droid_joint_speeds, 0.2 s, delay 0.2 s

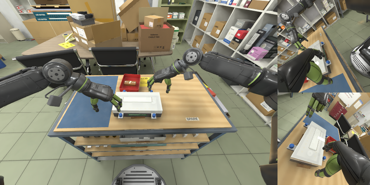R joints 92 46 -88 97 110 -60 -30, 488 -111 126, 0 1 -100, 23 97 1, 80, tips 15 0 125, 24 95 126, 7 95 126, -10 40 64, -21 38 57. L joints 85 62 -76 124 109 -65 -25, 356 138 137, -1 -1 -100, -9 100 -1, 81, tips 15 1 125, 24 -96 126, 7 -95 126, -10 -41 62, -22 -39 58. Torso joints 384. Base. Head 0 46. Camera 105 0 504, 69 0 -72, 0 -100 0

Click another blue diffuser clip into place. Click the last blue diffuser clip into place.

[0.19, 0.73, 0.11, 0.84, -0.12, -0.10, 0.65, 0.00, 0.000, 0.000, 0.000, 0.000, 0.000, 0.000, 0.000, 0.000, 0.000, 0.000, 0.000, 0.000, -0.001, -0.001, 0.005, 0.16, 0.51, 0.19, 0.16, 0.02, -0.17, 0.49, 0.00, 0.000, 0.000, 0.000, 0.000, 0.000, 0.000, 0.000, 0.000, 0.000, 0.000, 0.000, 0.010, 0.000, 0.000, 0.000, 0.000, 0.000, 0.000, 0.00, 0.00, 0.00]
